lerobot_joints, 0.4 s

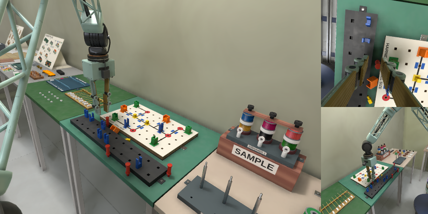R joints -44 38 102 -1 40 135, 584 535 82, 1 -1 -100, 100 0 1, 34. Torso joints 57. Base. Camera 103 -249 530, 69 58 -43, 67 -74 7
{"j1.pos": -44.4, "j2.pos": 37.8, "j3.pos": 102.2, "j4.pos": -1.2, "j5.pos": 40.2, "j6.pos": 135.5, "grip.pos": 19, "t1.pos": 57.5, "forward.pos": 0.0, "left.pos": 0.0, "turn_left.pos": 0.0}

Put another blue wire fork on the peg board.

{"j1.pos": -48.3, "j2.pos": 39.0, "j3.pos": 100.2, "j4.pos": -0.2, "j5.pos": 40.8, "j6.pos": 138.6, "grip.pos": 19, "t1.pos": 57.5, "forward.pos": 0.0, "left.pos": 0.2, "turn_left.pos": 0.0}
